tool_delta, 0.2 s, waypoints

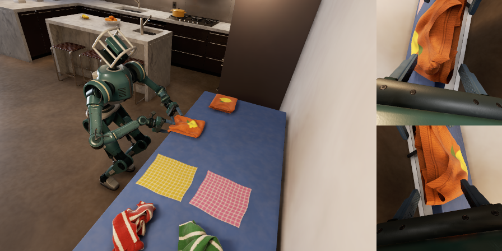R -32 913 1258, 92 33 19, 36 -92 -13, 83. L 15 914 1381, 54 33 -78, -35 92 14, 84. Base. Camera 1761, 6 57 82, 100 -10 0

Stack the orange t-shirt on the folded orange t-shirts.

R500501500500500500492 L499498500500500500491 B500500500
